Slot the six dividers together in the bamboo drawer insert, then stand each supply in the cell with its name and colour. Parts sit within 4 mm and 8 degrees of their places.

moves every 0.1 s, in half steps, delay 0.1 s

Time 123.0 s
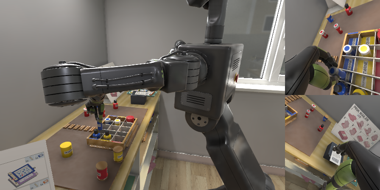C519 R534559532500600500402500522096t515488623i521606624m504606625r487607622l472604602e632527532 L446596436501600499547499412018t515470624i524439625m507437625r490457556l478458551e457524342

hold
hold
hold
L499498496
hold
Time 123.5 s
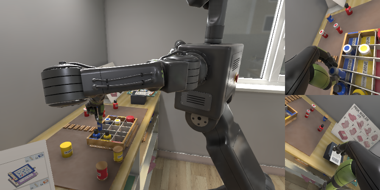C519 R534559532500600500402500522096t515488623i521606624m504606625r487607622l472604602e632527532 L446596436501600500547499412018t515470624i524439625m507437625r490457556l478458551e457524342

hold
hold
L503504499
L503512499
L503522499
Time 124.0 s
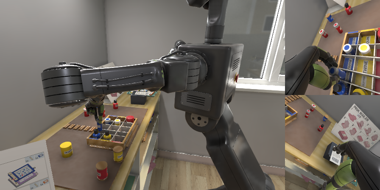C519 R534559532500600500402500522096t515488623i521606624m504606625r487607622l472604602e632527532 L446597436501600500548499412018t515470624i524439625m507437625r490457556l478458551e457525342

L503530499
L503530497
L503526499
L501518498
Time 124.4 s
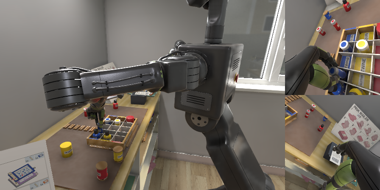C519 R534559532500600500402500522096t515488623i521606624m504606625r487607622l472604602e632527532 L446603436501600499547499412018t515470624i524439625m507437625r490457556l478458551e456528343

L501510498t500492498i499504499m500504498
L501504498t500497500i500501500m500501500
L501502498t500501500i500499500m500499500
Lt500503500i500497500m500497500
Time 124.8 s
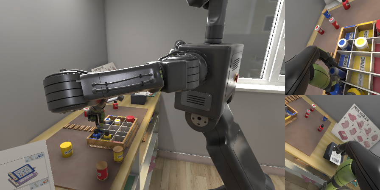C519 R534559532500600500402500522096t515488623i521606624m504606625r487607622l472604602e632527532 L446605436501600499547499412020t515472625i524438626m507436625r490457556l478458551e456529344

Lt500504500i500496500m500496500
hold
Lt500501500i500496500m500498500r500502502l500501501
L503496499r500501504l501502505
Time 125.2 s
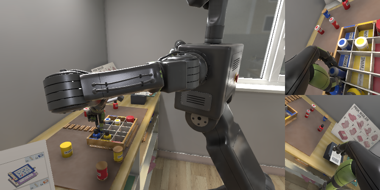C519 R534559532500600500402500522096t515488623i521606624m504606625r487607622l472604602e632527532 L446605436501600499547499412027t515475625i524434626m507432625r490458556l478459551e456529344

L503484499r501503505l500501504
L499468497t500505500i500495500m500495500r500501506l500501503
L492454491t500513500i500487500m500487500l500500502e504476489
L485448480r500499503e508468477
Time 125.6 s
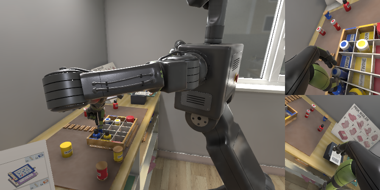C519 R534559532500600500402500522096t515488623i521606624m504606625r487607622l472604602e632527532 L446600435501600500548499412038t515480625i524427626m507426625r490460563l478460556e457526342

L468458458r500500502l501500502e518478460
L449474437r500500502
L439492425l500500502
L436504422l500500502
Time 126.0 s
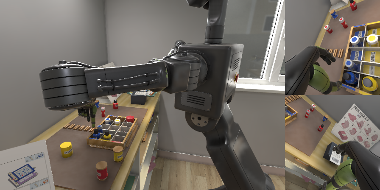C519 R534559532500600500402500522096t515488623i521606624m504606625r487607622l472604602e632527532 L436594424501600500547499412054t515488624i524419626m507419625r490460566l479460558e462523332

L432512418
L435514423
L441516430
L453518440
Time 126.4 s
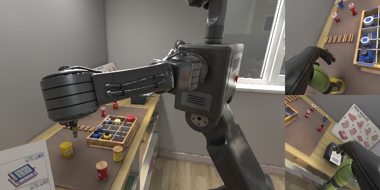C519 R534559532500600500402500522096t515488623i521606624m504606625r487607622l472604602e632527532 L422597408502600500548500412054t515488624i524419626m507419625r490460566l478460559e467524324

L469524460
L487524483
L497516495
hold
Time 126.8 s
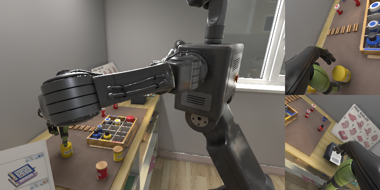C519 R534559532500600500402500522096t515488623i521606624m504606625r487607622l472604602e632527532 L417602402502600500548500412054t515488624i524419626m507419625r490460566l478460559e468525324

hold
hold
hold
L502504501500502500500
L504512501
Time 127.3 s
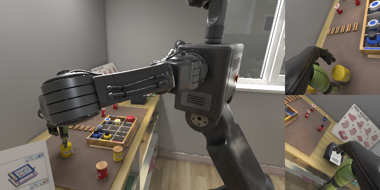C519 R534559532500600500402500522096t515488623i521606624m504606625r487607622l472604602e632527532 L417602402501600500547500412054t515488624i524419626m507419625r490460566l478460559e468525324

L504522501
L503524499t500495500i500505500m500505500
L503518499
L503510499t500495500i500505500m500505500e494496506
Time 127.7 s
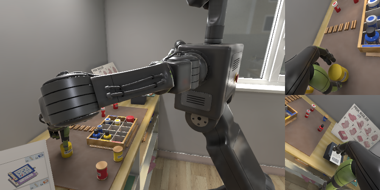C519 R534559532500600500402500522096t515488623i521606624m504606625r487607622l472604602e632527532 L418607402502600500547499412047t515485624i524423626m507423625r490460566l478460559e467526326

L503504499t500496500i500506500m500505500
L500502500t500496500i500506500m500505500
Lt501500500i500506500m500505500
Lt500498500i500502500m500501500
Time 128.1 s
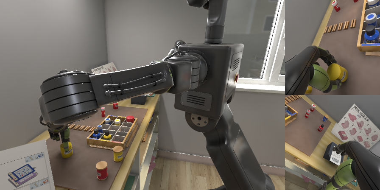C519 R534559532500600500402500522096t515488623i521606624m504606625r487607622l472604602e632527532 L418608403501600500547500412041t515483625i524428626m507427626r490460566l478460559e466526326

Lt501492499i499503499m499502499r500500499l501500499
Lt501486498i499504499m499504499r500500497l501500497
L503498497t501485497i499505498m500505498
L503484499i500507498m500507498r500500497
L501466498r500500497l500500498
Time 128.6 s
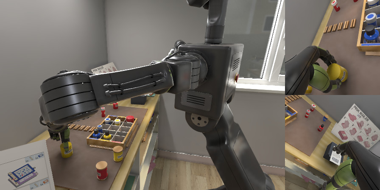C519 R534559532500600500402500522096t515488623i521606624m504606625r487607622l472604602e632527532 L418608402502600500547499412039t515481624i524428625m506427625r490460563l479460557e466525326

L502438501i499508499l500500498
L506418506r500500497l500499498
L520422523
L536436544t500486498r500499497l500499498
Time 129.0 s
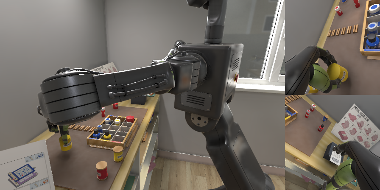C519 R534559532500600500402500522096t515488623i521606624m504606625r487607622l472604602e632527532 L418597403501600500547500412039t515481624i524428625m506427625r490460560l479460554e469524323

L551460563498500499500
L562476580
L568488586r500499498l500499498e468490544
L568494586e465484554
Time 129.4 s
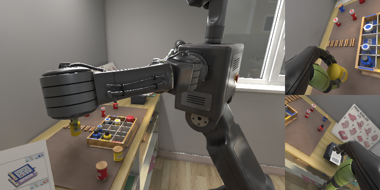C519 R534559532500600500402500522096t515488623i521606624m504606625r487607622l472604602e632527532 L430587418502600499547499412039t514481624i524429625m506427625r490459558l478459552e464521329

L568496586e462488563
L570498582r499498499
L569496584
L569498584
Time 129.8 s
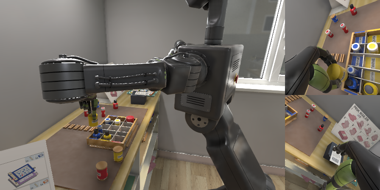C519 R534559532500600500402500522096t515488623i521606624m504606625r487607622l472604602e632528532 L444587436501600499547498412039t514481624i524429625m506427625r490457556l478458551e456520344

L567498584
L569500584e474498597
L567502584
L564506578502500501500
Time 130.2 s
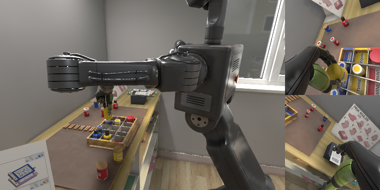C519 R534559532500600500402500522096t515488623i521606624m504606625r487607622l472604602e632527532 L458587455501600498547498412039t514481624i524429625m506427625r490457556l478458551e451520364

L553524562
L535536541
L517538518
L506534502e501514515
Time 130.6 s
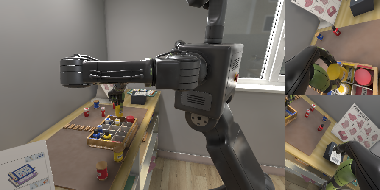C519 R535559532500600500402500522096t515488623i521606624m504606625r487607622l472604602e632527532 L468594468501600498546498411039t514481624i524429625m506427625r490457556l478458551e450526378

L501520496e501508504
hold
hold
hold
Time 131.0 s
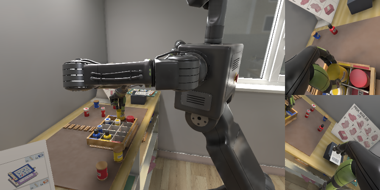C519 R534559532500600500402500522096t515488623i521606624m504606625r487607622l472604602e632527532 L468597468501600499547498412039t514481624i524429625m506427625r490457556l478458551e450527378

L498504499
L496512501
L497522501
L500530500
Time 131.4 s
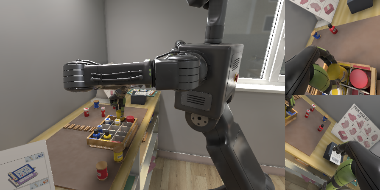C519 R534559532500600500402500522096t515488623i521606624m504606625r487607622l472604602e632527532 L468600468501600499547499412039t514481624i524429625m506427625r490457556l478458551e450529379

L501532496
L501526496
L501518498
L501510498t501489498i499505499m500505499
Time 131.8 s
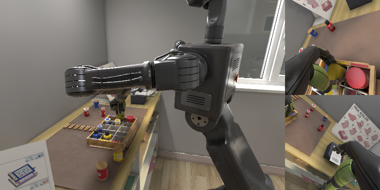C519 R534559532500600500402500522096t515488623i521606624m504606625r487607622l472604602e632527532 L468606468501600499547498412039t514481624i524429625m506427625r490457556l478458551e451532379

L501506498t500496500i500502500m500502500
L501502498500500500500t500501500i500499500m500499500
Lt500503500i500497500m500497500
L499500496t500505500i500495500m500495500
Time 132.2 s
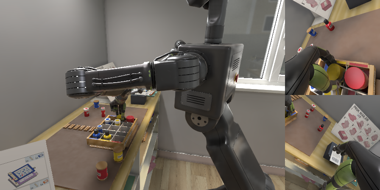C519 R534559532500600500402500522096t515488623i521606624m504606625r487607622l472604602e632527532 L468607468501600499546498411042t514483624i524427626m506426625r490457556l478458551e451533380

Li500493500m500495500r500502504l500502504
Lt501501500i500496500m500497500l500501503
L501496498r500502507l501502506
L501482498r500500504l501500503
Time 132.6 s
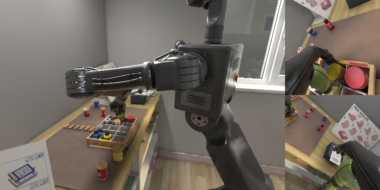C519 R534559532500600500402500522096t515488623i521606624m504606625r487607622l472604602e632527532 L468607468501600498547498412050t515486625i524421626m506421625r490459560l478460555e451533380

L499464496t500501500i500498500m500498500r500500504l500500503e497474497
L491452484500494500500l500500502e496468486
L480448470500484500500r500500502e496466473
L468460449500474500500r500500502
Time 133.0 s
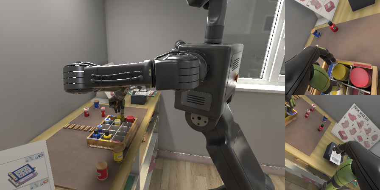C519 R534559532500600500402500522096t515488623i521606624m504606625r487607622l472604602e632527532 L466598465501600499551498414053t515487625i524420626m506419625r490459564l478460558e450527376

L456474435500468500500l501500501
L450490429500464500500r500501501
L449496426500462500500
L449500426500462500500l500501501e509500442
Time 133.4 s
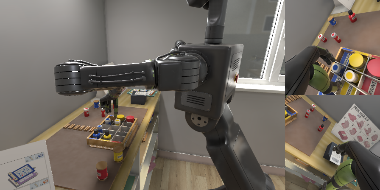C519 R534559532500600500402500522096t515488623i521606624m504606625r487607622l472604602e632527532 L456595451501600499572499430053t515487625i524419626m506419625r490460566l479460559e451527363

L449500426500462500500e510494444
L451500427500462500500e513498449
L450500429500462500500e514502452
L450500429498464499500e514496452
